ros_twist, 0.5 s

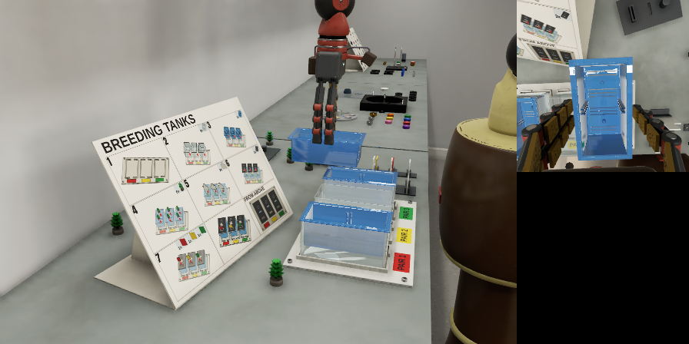R 472 223 194, 1 0 -100, 0 -100 0, 89. Base. Camera 299 1265 479, 29 -89 -34, -95 -31 -1

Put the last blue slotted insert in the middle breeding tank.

twist: {linear: {x: -0.137, y: 0.153, z: -0.046}, angular: {x: 0.00, y: 0.01, z: -0.01}}
gripper: {position: 0.084}
cmd_vel: {linear: {x: 0.000, y: 0.000}, angular: {z: 0.000}}
